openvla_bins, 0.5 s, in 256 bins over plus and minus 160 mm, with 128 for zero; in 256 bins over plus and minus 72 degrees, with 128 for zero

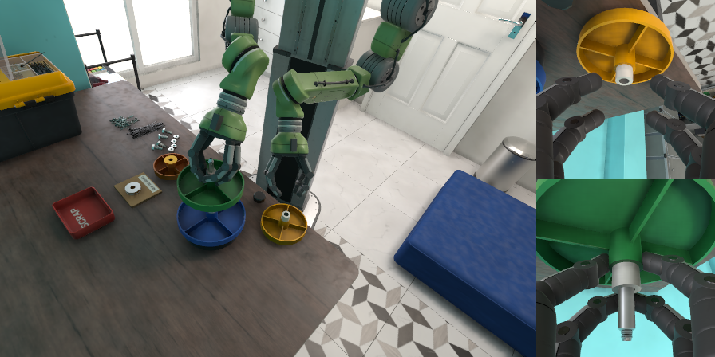R -130 -2 617, -34 93 15, 91 36 -20, 19, tips 18 -17 146, 18 18 146, -18 5 142, -18 -5 142. L 50 31 743, -3 99 15, 98 0 18, 39, tips 19 28 146, 18 -28 147, -18 -27 147, -18 27 147. Base. Camera 632, 12 -71 -69

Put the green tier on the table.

137 79 80 128 128 128 9 128 128 128 128 128 128 128 128 128 128 128 128 128 128 128 128 128 128 80 128 128 128 128 128 128 128 128 128 128 128 128 128 128 128
